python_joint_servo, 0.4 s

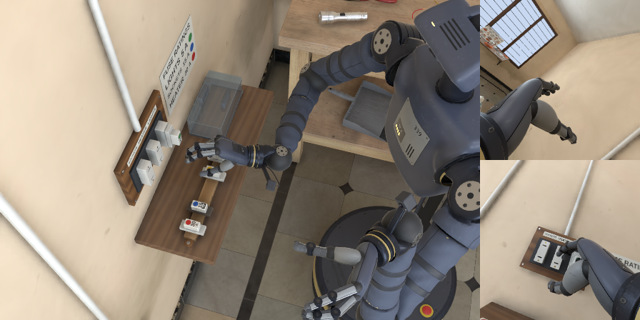R joints 28 30 -57 105 -62 -67 101, 621 -146 191, 92 -6 -40, 37 -24 90, 57, tips 15 10 124, 24 82 126, 6 82 125, -10 40 64, -21 39 56. L joints 50 24 5 139 -7 -90 95, 496 352 594, 98 -18 13, -15 -97 -21, 96, tips 15 12 123, 21 -106 124, 4 -106 125, -13 -107 122, -28 -104 102. Torso joints 771. Base. Camera 636 643 1480, -9 -51 -85, -97 23 -4
right.servo_j([0.493, 0.521, -0.987, 1.838, -1.079, -1.173, 1.757])
right.gripper.move(0.057)
right.move_thumb(0.015, 0.010, 0.124)
right.move_index(0.024, 0.082, 0.126)
right.move_middle(0.006, 0.082, 0.125)
right.move_ring(-0.010, 0.040, 0.064)
right.move_little(-0.021, 0.039, 0.056)
left.servo_j([0.870, 0.420, 0.086, 2.427, -0.126, -1.573, 1.652])
left.gripper.move(0.096)
left.move_thumb(0.015, 0.012, 0.123)
left.move_index(0.021, -0.106, 0.124)
left.move_middle(0.004, -0.106, 0.125)
left.move_ring(-0.013, -0.107, 0.122)
left.move_little(-0.028, -0.104, 0.102)
torso.move(0.771)
base.move(0.000, 0.000, 0.000)

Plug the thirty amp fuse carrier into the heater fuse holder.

right.servo_j([0.575, 0.363, -0.869, 1.844, -0.464, -1.293, 1.504])
right.gripper.move(0.056)
right.move_thumb(0.015, 0.011, 0.124)
right.move_ring(-0.010, 0.040, 0.065)
right.move_little(-0.022, 0.039, 0.059)
left.servo_j([0.867, 0.420, 0.087, 2.428, -0.126, -1.571, 1.652])
